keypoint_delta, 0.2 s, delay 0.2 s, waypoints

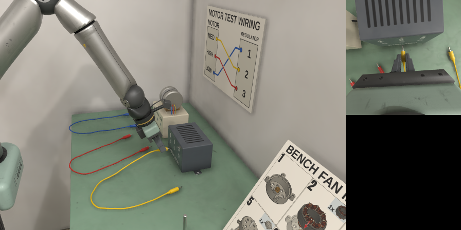R -29 544 870, 41 90 12, 29 0 -96, 11. Camera 606, 1 43 90, 100 -2 0

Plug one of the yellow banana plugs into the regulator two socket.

R505501502504500489497500511
